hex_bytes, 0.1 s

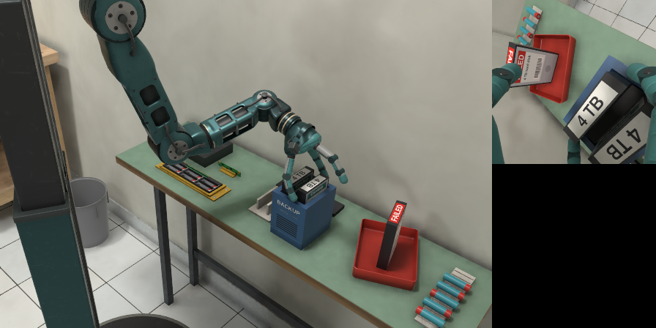R 206 746 1030, 43 81 -40, -59 59 55, 136, tips 0 -76 152, 66 38 152, -66 38 152. Base. Camera 927, 1 56 83, 100 -3 0

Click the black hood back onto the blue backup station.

8007BC7A3800800800148800800800800800800800800800800800800
